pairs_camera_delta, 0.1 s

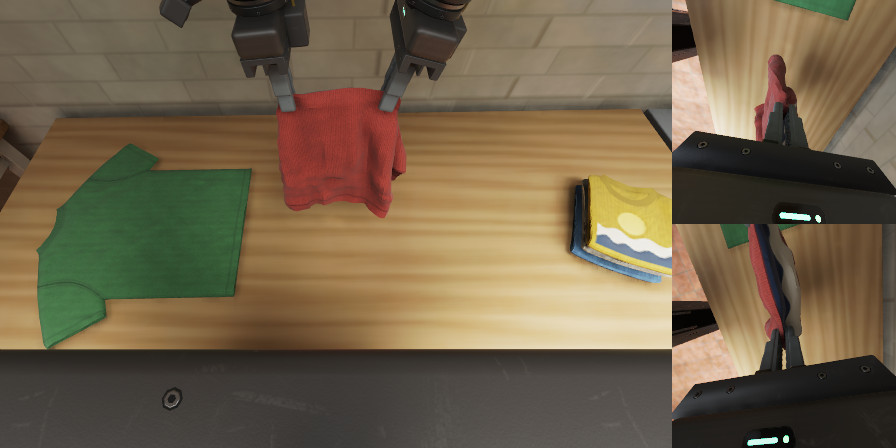R 71 -172 431, -24 48 84, 0 -87 50, 7. L -66 -171 432, 10 49 86, 0 -87 50, 6. Base. Head 0 60. Camera 637, 0 -50 -87

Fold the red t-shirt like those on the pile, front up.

R: position x=+0 y=+0 z=+1 rotation rx=-0.1 ry=+0.0 rz=-0.1 grip=-1 | L: position x=+0 y=+0 z=+1 rotation rx=+0.0 ry=+0.0 rz=+0.0 grip=-1 | base forward=+0 left=+0 turn_left=+0.0 | head pan=-0.2 tilt=+0.0
